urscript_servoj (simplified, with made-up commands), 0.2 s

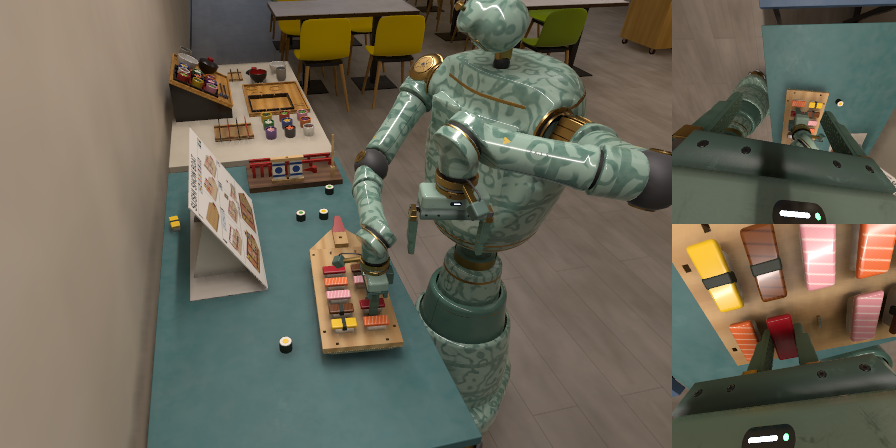R joints 57 -11 -73 59 81 -109 -59, 437 91 844, -1 0 -100, -38 -93 1, 28. L joints 124 58 -106 105 147 -117 145, 439 305 1170, -1 0 -100, 86 -50 0, 110. Torso joints 379. Base. Camera 966 827 1713, -41 -71 -57, -87 49 1
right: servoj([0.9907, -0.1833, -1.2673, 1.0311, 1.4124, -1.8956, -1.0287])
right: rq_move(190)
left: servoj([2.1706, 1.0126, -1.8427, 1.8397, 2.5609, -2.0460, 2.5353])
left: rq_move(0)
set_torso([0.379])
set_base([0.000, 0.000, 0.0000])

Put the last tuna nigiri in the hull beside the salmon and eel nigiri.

right: servoj([0.9845, -0.1855, -1.2711, 1.0162, 1.3985, -1.8751, -1.0455])
right: rq_move(204)
set_base([0.000, 0.000, 0.0001])
